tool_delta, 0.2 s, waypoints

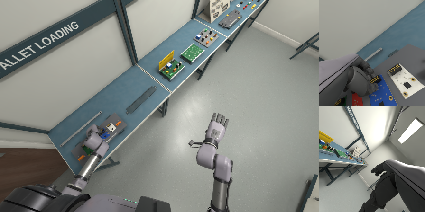R 302 647 140, 43 80 41, 28 -56 78, 96, tips 15 -12 123, 26 105 124, 5 106 125, -16 106 122, -40 102 103. L -439 871 137, 0 100 2, 73 1 -69, 13, tips 15 -33 124, 22 -60 126, 5 -60 125, -12 -42 56, -28 -39 51. Base. Camera 913, 0 93 36, 100 0 0

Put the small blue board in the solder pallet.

R500500500 L500500500500500500515t500507500i501491499m500492500r500501505l500502505 B500500500
